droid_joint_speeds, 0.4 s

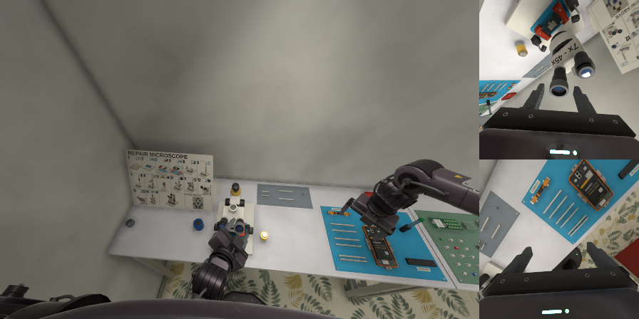R joints 91 73 -115 101 -66 -5 -18, 417 -397 221, 1 -1 -100, -70 -71 0, 110. L joints -1 36 -81 125 64 -37 -31, 352 28 241, 81 -24 -54, 53 71 47, 58. Torso joints 948. Base. Head 5 48. Camera 133 5 837, 67 6 -74, 9 -100 0

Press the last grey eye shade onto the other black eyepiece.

[0.00, 0.00, 0.00, 0.00, 0.00, 0.00, 0.00, 0.00, -0.11, -0.04, -0.06, 0.19, 0.26, 0.02, -0.33, 0.47, 0.000, 0.000, 0.000, 0.000, 0.00, 0.00]
